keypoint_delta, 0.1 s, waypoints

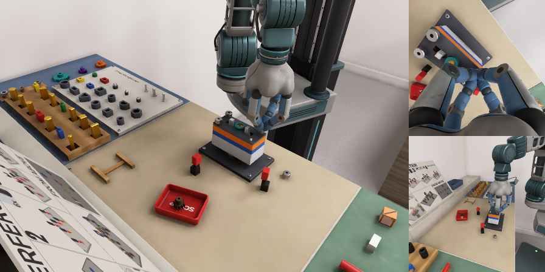R 150 414 614, 0 100 0, 75 0 -66, 0, tips 0 -9 155, 9 0 156, 0 9 156, -9 0 156. Base. Camera 537, 2 60 80, 100 -3 0

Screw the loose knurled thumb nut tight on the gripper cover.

R501503499517499507481499494t500528481i460500465m500460465r541500466 B501500500
